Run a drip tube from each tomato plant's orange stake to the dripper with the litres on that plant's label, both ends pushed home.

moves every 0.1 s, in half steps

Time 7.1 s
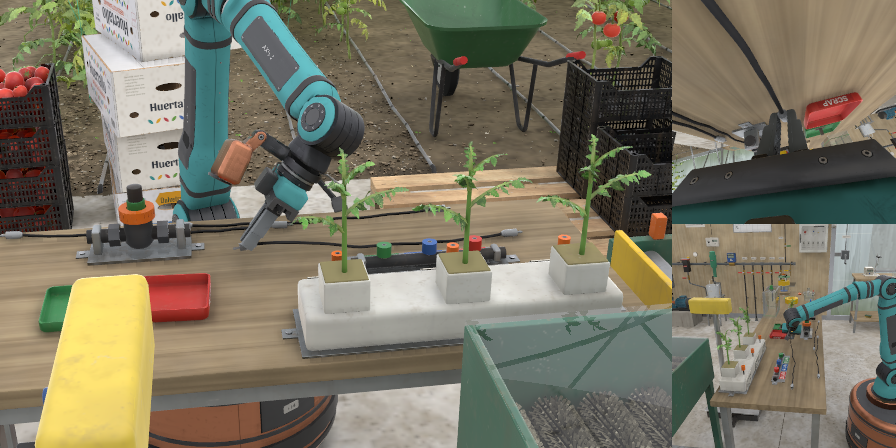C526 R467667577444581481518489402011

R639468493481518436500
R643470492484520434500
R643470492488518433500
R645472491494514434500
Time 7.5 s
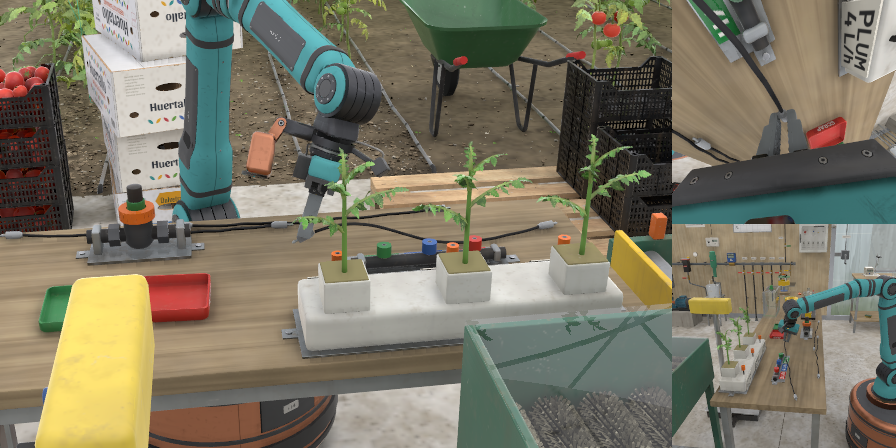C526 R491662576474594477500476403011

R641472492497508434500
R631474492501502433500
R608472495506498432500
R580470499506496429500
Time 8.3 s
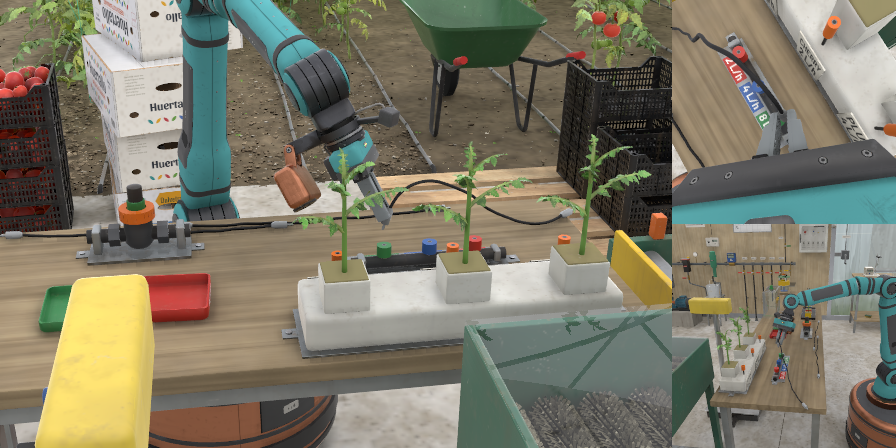C526 R521653575550585484483491402011

R497490502508500451500
R497504502506500465500
R498512501
R497514502501500492500
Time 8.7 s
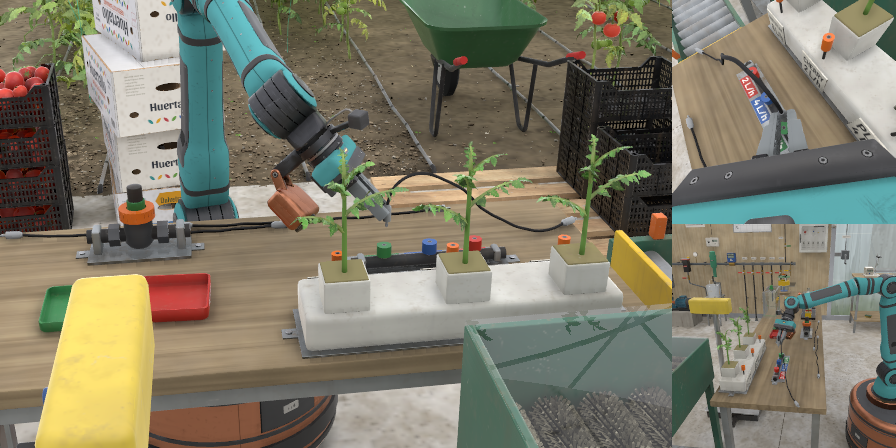C526 R521653575569572487482500402011

hold
hold
hold
hold
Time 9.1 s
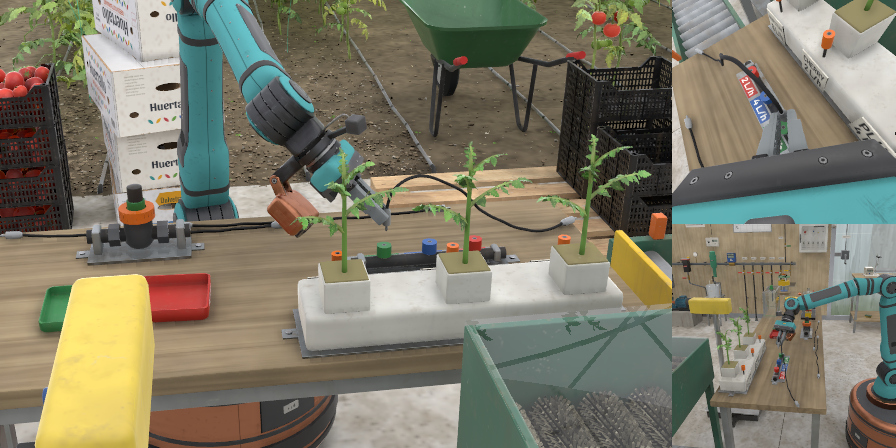C526 R521654575569571487482500402011

hold
hold
hold
hold
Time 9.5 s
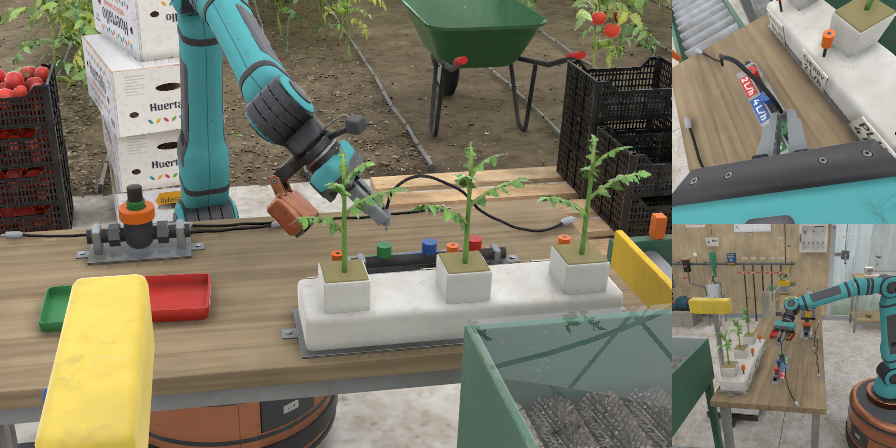C526 R521654575569571487482500402011

R498504507
R496510511
R495518516
R495520516
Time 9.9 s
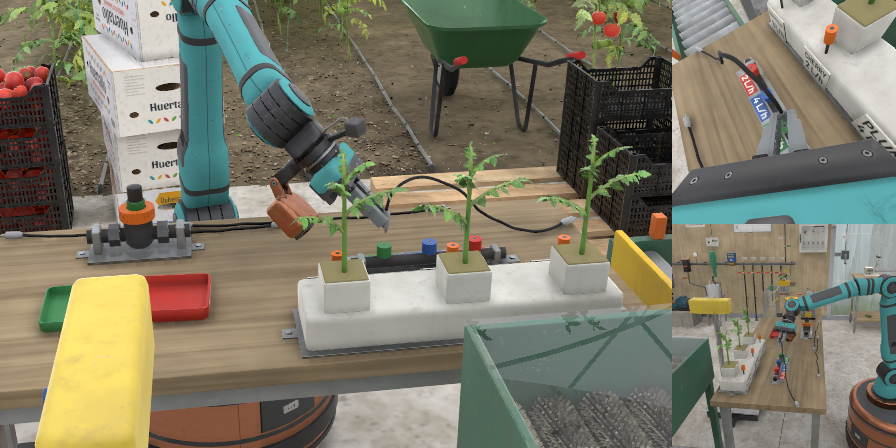C526 R521656576569571487482500402011

R495522514
R497522510
R496518505
R498514501
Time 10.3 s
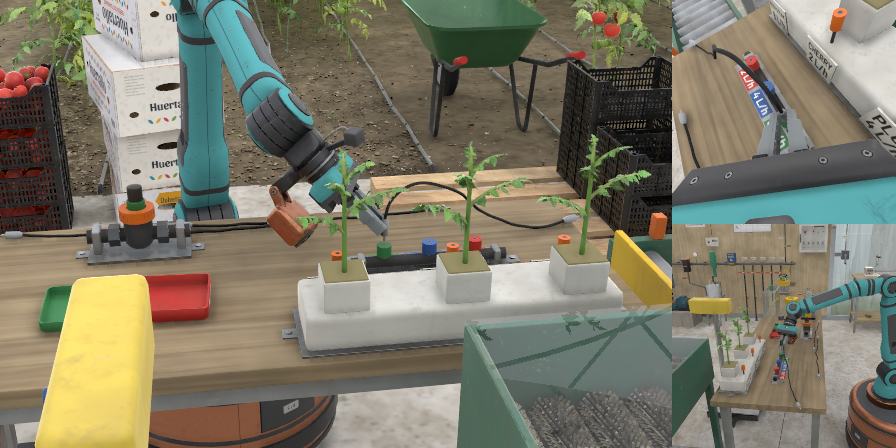C526 R520661578569571487482500402011

R498512501
R498514501
R500518503501500502500
R500520503
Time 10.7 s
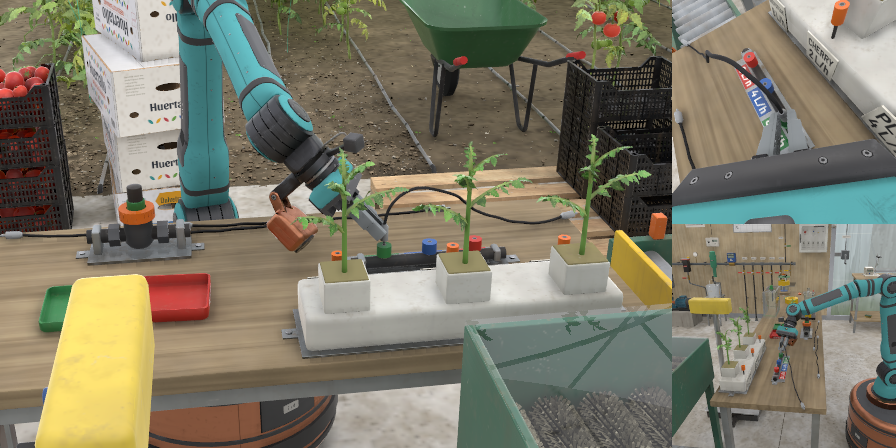C526 R520663578570571487482500402011

R501526502502500506500
R501530502
R501536502502500509500
R501540502
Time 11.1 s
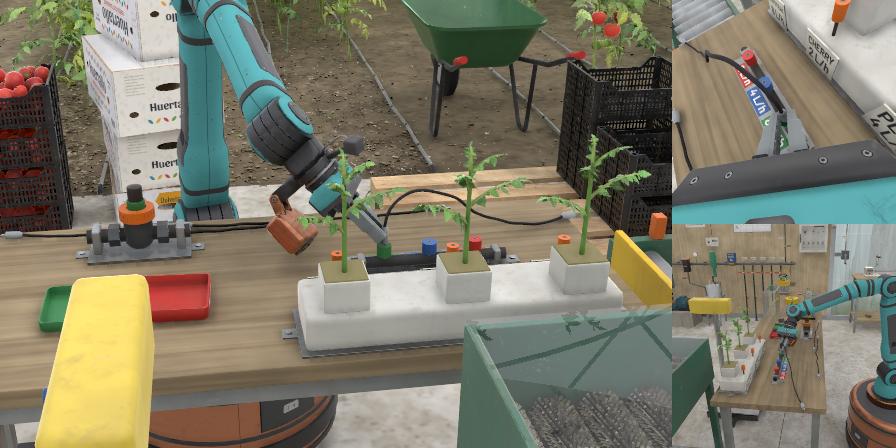C526 R520664578570570486481499402011

R501540502505500509500
R501530502
R501522502502500506500
R500512503502500503500
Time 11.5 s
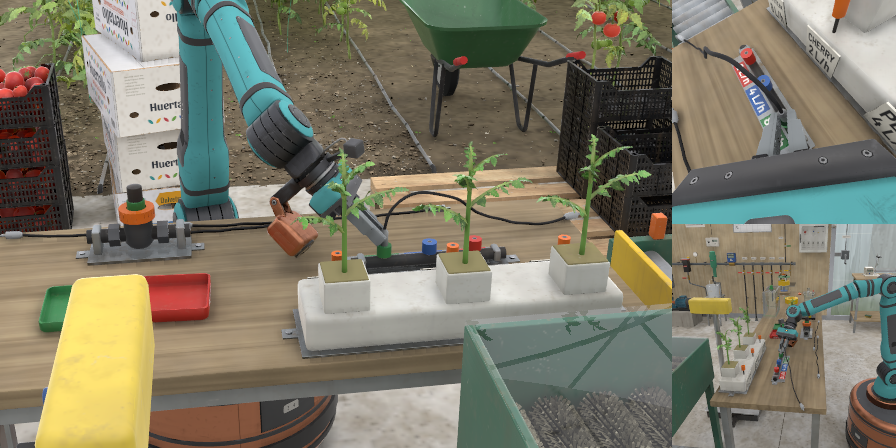C526 R520665578569571486481500402011

R500502503501500502500
R500494503500500500500
hold
R498492504
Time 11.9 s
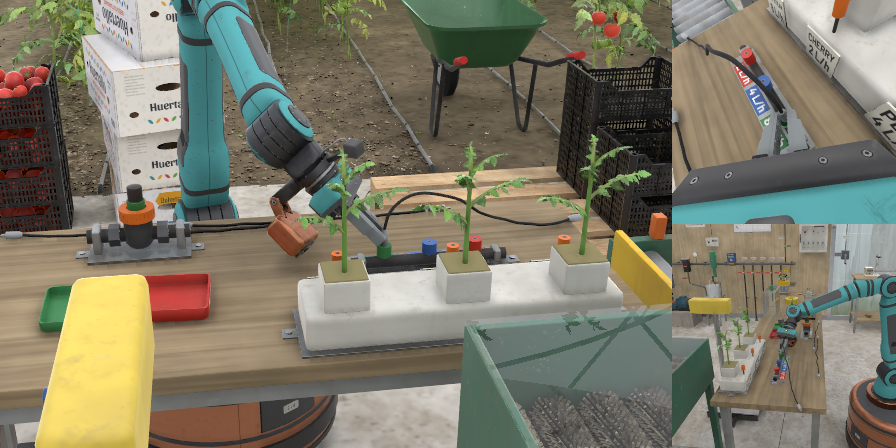C526 R520665578569571487481500402011

hold
R497492502
hold
hold
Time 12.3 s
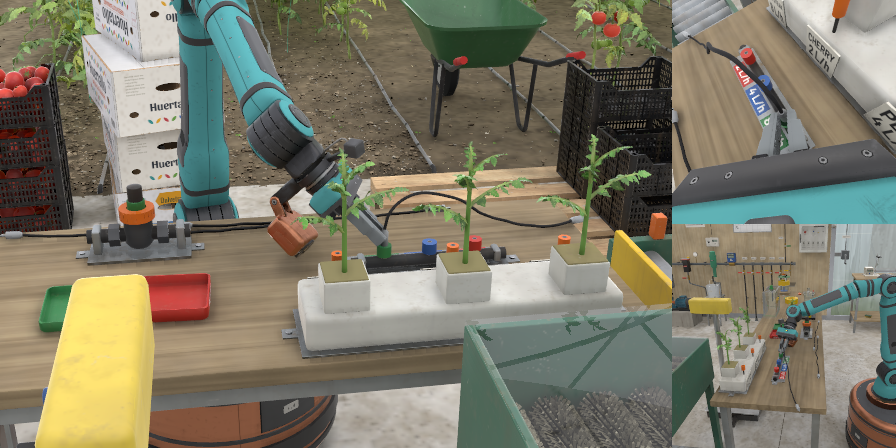C526 R520665578569571486481500402011

hold
hold
hold
hold
